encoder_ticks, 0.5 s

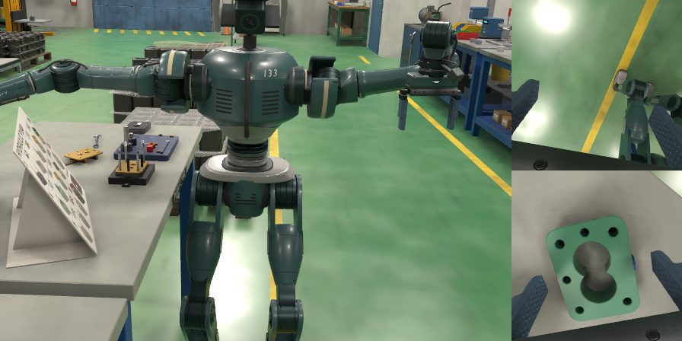R joints 77 98 -96 47 -73 71 -12, 205 -801 55, 10 -7 -99, -67 -75 -1, 104. L joints 149 80 -121 104 106 -114 31, 351 438 294, 0 1 -100, 12 -99 -1, 110. Torso joints 393. Base. Camera 1673 48 623, -94 -1 -33, -2 100 3
2922,3168,953,2582,1216,2851,1911,104,3746,2953,666,3226,3251,746,2404,110,393,0,0,2048

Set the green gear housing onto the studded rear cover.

2900,3163,886,2602,1279,2783,1912,104,3746,2953,666,3226,3251,746,2404,110,393,0,0,2048
